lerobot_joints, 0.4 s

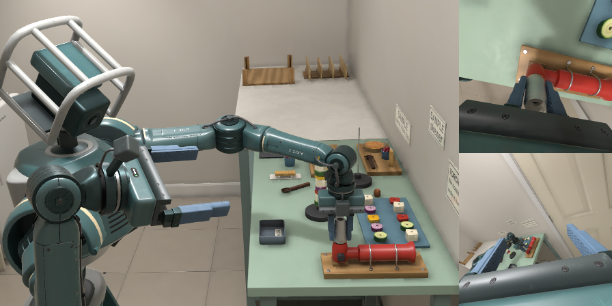R joints 47 65 32 113 -81 91 26, 360 -384 1407, 85 49 -17, 42 -84 -34, 110. L joints 92 16 -103 44 -80 83 117, 628 175 981, 0 0 -100, 100 -1 0, 32. Torso joints 440. Base. Camera 455 -1132 1754, -7 92 -38, 100 5 -6
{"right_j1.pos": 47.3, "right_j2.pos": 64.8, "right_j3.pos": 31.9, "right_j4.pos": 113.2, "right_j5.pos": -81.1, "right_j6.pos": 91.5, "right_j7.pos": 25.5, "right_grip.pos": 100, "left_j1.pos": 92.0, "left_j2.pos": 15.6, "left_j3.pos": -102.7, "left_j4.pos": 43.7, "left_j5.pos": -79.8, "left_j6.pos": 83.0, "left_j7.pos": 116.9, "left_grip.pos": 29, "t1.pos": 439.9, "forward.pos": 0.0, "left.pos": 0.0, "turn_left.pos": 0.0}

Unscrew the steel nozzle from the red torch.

{"right_j1.pos": 47.3, "right_j2.pos": 64.8, "right_j3.pos": 31.9, "right_j4.pos": 113.2, "right_j5.pos": -81.1, "right_j6.pos": 91.5, "right_j7.pos": 25.5, "right_grip.pos": 100, "left_j1.pos": 92.5, "left_j2.pos": 15.9, "left_j3.pos": -103.7, "left_j4.pos": 44.3, "left_j5.pos": -79.0, "left_j6.pos": 82.2, "left_j7.pos": 159.2, "left_grip.pos": 1, "t1.pos": 439.9, "forward.pos": 0.0, "left.pos": 0.2, "turn_left.pos": 0.0}
